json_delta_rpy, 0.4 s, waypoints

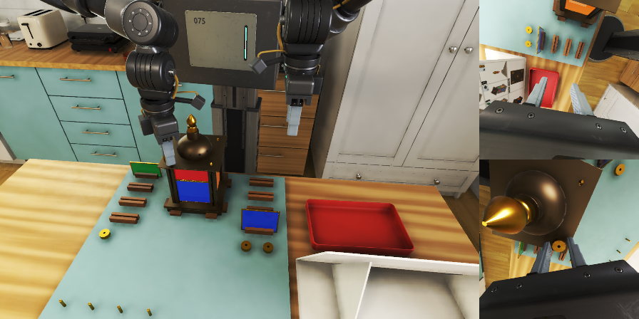R 515 -42 193, 0 0 -100, 80 60 0, 32. L 459 239 284, 0 0 -100, -100 -9 0, 46. Base. Camera 1005 224 610, -77 -14 -63, -19 98 1

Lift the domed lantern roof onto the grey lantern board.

{"right": {"position": {"x": 0.3, "y": -0.4, "z": 0.7}, "rotation": {"roll": 0.0, "pitch": -0.1, "yaw": -21.6}}, "left": {"position": {"x": 0.2, "y": 0.0, "z": 0.1}}}
